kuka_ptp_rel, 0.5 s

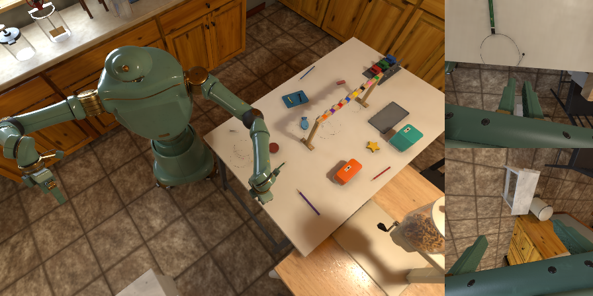R joints 135 70 -89 111 -126 114 -134, 511 -362 310, 48 -1 -87, 61 73 33, 110. L joints 92 43 -67 60 118 -122 -17, 630 386 91, 1 -1 -100, 96 28 1, 13. Torso joints 235. Base. Camera 923 227 1153, -47 5 -88, 22 97 -6

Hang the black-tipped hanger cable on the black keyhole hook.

L: PTP_REL {A1 -5.22, A2 -1.44, A3 0.66, A4 -2.65, A5 -5.61, A6 6.79, A7 -3.79}
